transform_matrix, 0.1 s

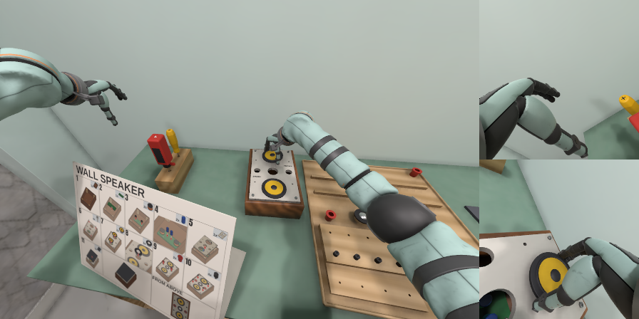R 715 -22 94, 0 0 -100, 87 50 0, 74, tips 14 -4 104, 18 84 106, 3 82 105. L 610 437 317, 37 7 -93, -91 -18 -38, 81, tips 13 8 104, 18 -86 105, 3 -87 105. Base. Head 9 29. Camera 207 15 522, 73 13 -67, 15 -99 -3
right matrix: -0.498 0.867 0.001 0.715 0.867 0.498 -0.005 -0.022 -0.005 -0.001 -1.000 0.094; gripper: 0.074; thumb: 0.014 -0.004 0.104; index: 0.018 0.084 0.106; middle: 0.003 0.082 0.105
left matrix: 0.197 -0.908 0.371 0.610 -0.980 -0.183 0.072 0.437 0.003 -0.378 -0.926 0.317; gripper: 0.081; thumb: 0.013 0.008 0.104; index: 0.018 -0.086 0.105; middle: 0.003 -0.087 0.105
base: 0.000 0.000 0.000
head: 0.152 0.500

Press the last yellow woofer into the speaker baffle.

right matrix: -0.498 0.867 0.001 0.715 0.867 0.498 -0.006 -0.022 -0.005 -0.002 -1.000 0.094; gripper: 0.059; thumb: 0.014 0.013 0.105; index: 0.017 0.077 0.107; middle: 0.003 0.078 0.105
left matrix: 0.197 -0.908 0.371 0.610 -0.980 -0.183 0.072 0.437 0.002 -0.377 -0.926 0.317; index: 0.018 -0.087 0.105; middle: 0.003 -0.086 0.105
